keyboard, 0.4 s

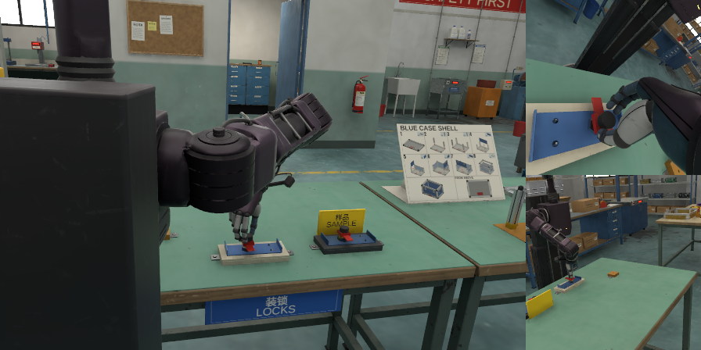R -15 444 917, -1 100 0, -47 0 -88, 31, tips 13 18 104, 20 61 105, 5 61 105, -9 34 55, -18 33 50. Base. Camera 504, 2 30 95, 100 -5 0

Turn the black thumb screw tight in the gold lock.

> d1 x1
